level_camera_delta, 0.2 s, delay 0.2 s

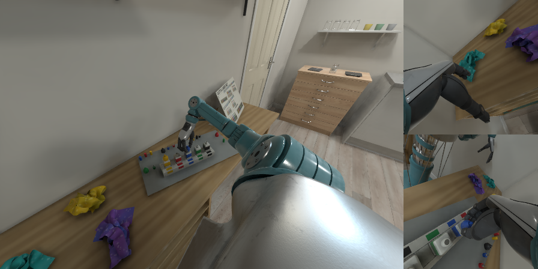R -74 479 504, 0 100 0, -61 0 -79, 20, tips 15 29 125, 24 63 126, 6 64 126. L -352 456 -90, 5 100 -3, 86 -6 -50, 96, tips 15 12 123, 21 -106 124, 4 -106 125. Base. Head -60 38. Camera 1370, 0 61 79, 100 0 0

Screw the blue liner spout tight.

R500501500500520500484t502518494i498495497m500493496 L500500500 B500500500
